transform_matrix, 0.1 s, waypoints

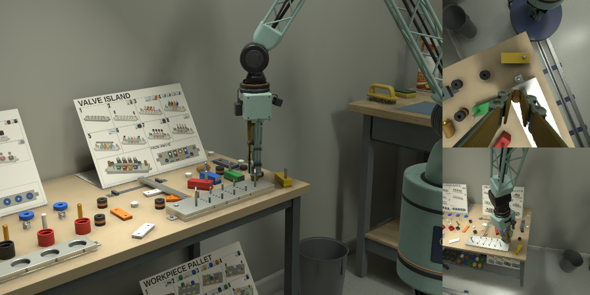R 127 -596 66, 0 0 -100, 93 37 0, 20. Base. Camera 1758 -305 621, -93 -23 -28, -23 97 -2
matrix: -0.373 0.928 0.001 0.127 0.928 0.373 -0.001 -0.596 -0.001 0.000 -1.000 0.066; gripper: 0.020
base: 0.000 0.000 0.000

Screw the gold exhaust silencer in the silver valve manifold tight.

matrix: -0.384 0.923 -0.002 0.127 0.923 0.384 -0.002 -0.595 -0.001 -0.003 -1.000 0.067; gripper: 0.031
